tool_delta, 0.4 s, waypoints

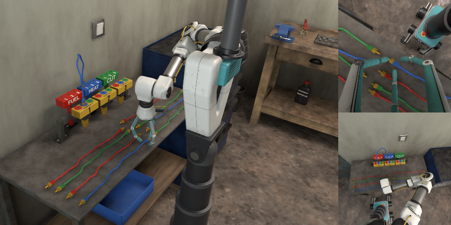R -27 914 1215, 5 99 11, -47 12 -87, 40, tips 0 -27 200, 23 13 200, -23 14 200. Base. Camera 929, 4 53 85, 100 -8 0

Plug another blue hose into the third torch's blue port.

R500501501500500500496t500501500i495497500m506497500 B500500500
